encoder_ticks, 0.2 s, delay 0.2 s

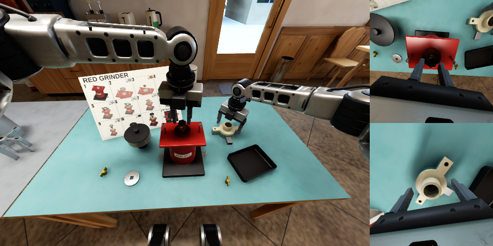R joints 81 33 -100 70 88 -74 80, 539 -216 55, 0 0 -100, -67 -74 0, 96. L joints 105 16 -98 96 103 -85 72, 409 10 227, 0 0 -100, -12 -99 0, 35. Torso joints 372. Base. Head 0 46. Camera 121 0 506, 70 0 -72, 0 -100 0
2974,2425,916,2840,3051,1207,2953,96,3238,2235,935,3146,3225,1082,2864,35,372,0,0,2048,2048,2568

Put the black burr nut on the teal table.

2974,2425,916,2840,3051,1207,2953,96,3220,2234,924,3151,3207,1097,2868,35,372,0,0,2048,2047,2568
